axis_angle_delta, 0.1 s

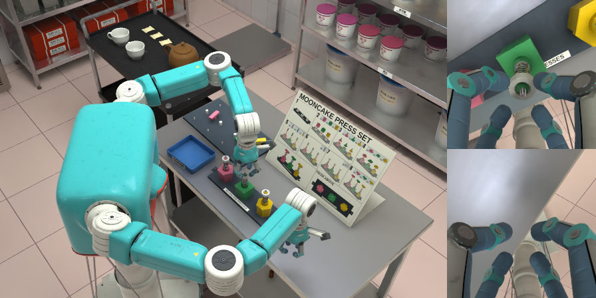R 547 -205 103, -1 0 -100, -93 -36 1, 27, tips 0 -20 123, 20 0 123, 0 20 123, -20 0 123. L 425 88 134, 0 0 -100, 79 -61 0, 32, tips 0 23 122, 22 0 122, 0 -23 122, -22 0 122. Base. Camera 319 -1009 1339, 2 71 -71, 100 -4 -1

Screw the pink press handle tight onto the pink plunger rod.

right position: 0.0 0.0 0.0; rotation: -0.06 -1.00 -0.04 0.1; gripper: 2.7; thumb: 0.0 0.0 0.0; index: 0.0 0.0 0.0; middle: 0.0 0.0 0.0; ring: 0.0 0.0 0.0
left position: -0.6 2.3 2.2; rotation: 0.12 0.01 0.99 4.0; gripper: 4.7; thumb: 0.0 0.7 0.1; index: 0.8 0.0 0.1; middle: 0.0 -0.8 0.1; ring: -0.8 0.0 0.1
base: 0.0 0.0 0.0
